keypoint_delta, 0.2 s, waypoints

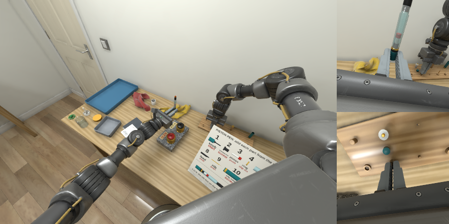R 295 708 503, 0 100 0, 86 0 -51, 4. L 36 556 517, 70 0 71, 71 0 -70, 12. Base. Head -20 48. Camera 749, 0 74 67, 100 0 0

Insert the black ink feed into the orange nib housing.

R500500500504500497496500502 L500500500492499508508500491 B500500500
